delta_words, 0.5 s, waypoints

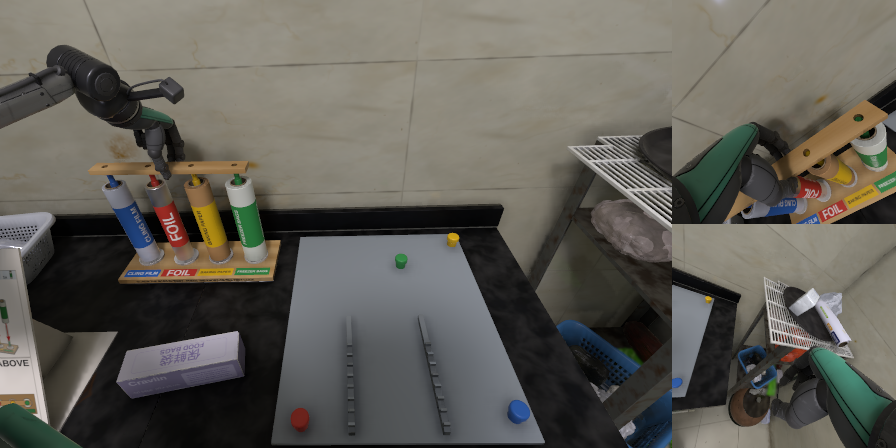R 418 223 121, 0 100 0, 52 0 85, 11, tips 14 28 124, 15 65 125, 7 44 74, -10 41 66, -22 39 60. L -331 299 571, -5 100 0, 1 0 -100, 27, tips 15 -25 124, 24 -67 125, 6 -67 125, -10 -43 55, -22 -42 51. Base. Head 23 34. Camera 1354, -2 62 78, 100 3 0

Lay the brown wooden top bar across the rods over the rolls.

R right 0 open 1t499500500i500500501m500500500r500500499l500500500 L down 19 near 1 close 15t501479493i499512497m500510496r500500500l500500500 B500500500
